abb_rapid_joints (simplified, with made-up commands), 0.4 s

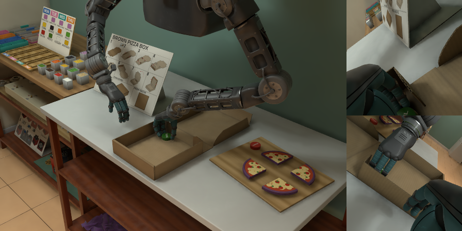R joints -14 59 -41 124 61 -43 -53, 211 -162 948, 0 1 -100, 2 100 1, 88, tips 15 -5 125, 21 98 125, 4 98 125, -12 99 121. L joints -13 38 -63 114 27 -42 -36, 102 18 880, -1 0 -100, 3 100 0, 38, tips 16 -18 124, 21 -71 125, 4 -72 126, -12 -66 121. Torso joints 593. Base. Camera 1133 1084 1793, -62 -62 -49, -71 71 0
T_ROB_R: MoveAbsJ [-14.4,59.5,-40.6,124.2,60.6,-43.1,-52.9], v10, fine, tool0;
T_ROB_R: g_MoveTo 87.9;
T_ROB_R: Set_thumb [15.2,-4.6,124.7];
T_ROB_R: Set_index [21.3,98.2,125.4];
T_ROB_R: Set_middle [4.2,98.4,125.2];
T_ROB_R: Set_ring [-12.5,98.7,121.4];
T_ROB_L: MoveAbsJ [-12.7,38.1,-62.8,114.2,26.8,-42.5,-36.3], v10, fine, tool0;
T_ROB_L: g_MoveTo 38.1;
T_ROB_L: Set_thumb [15.9,-18.5,124.5];
T_ROB_L: Set_index [21.1,-70.8,125.3];
T_ROB_L: Set_middle [3.9,-72.4,125.6];
T_ROB_L: Set_ring [-12.3,-65.8,121.3];
Set_torso [592.5];
Set_base [0.0,0.0,0.0];

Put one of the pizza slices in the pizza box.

T_ROB_R: MoveAbsJ [-14.4,59.4,-40.7,124.2,60.5,-43.1,-52.8], v10, fine, tool0;
T_ROB_R: g_MoveTo 88.4;
T_ROB_R: Set_thumb [15.4,-4.7,124.7];
T_ROB_R: Set_index [21.3,98.1,125.5];
T_ROB_R: Set_middle [4.2,98.6,125.0];
T_ROB_R: Set_ring [-12.5,98.6,121.5];
T_ROB_L: MoveAbsJ [-14.3,41.6,-61.4,123.9,25.0,-48.0,-32.7], v150, fine, tool0;
T_ROB_L: g_MoveTo 92.9;
T_ROB_L: Set_thumb [15.8,6.8,124.7];
T_ROB_L: Set_index [20.5,-104.1,124.6];
T_ROB_L: Set_middle [3.8,-100.3,125.9];
T_ROB_L: Set_ring [-12.3,-102.6,121.7];
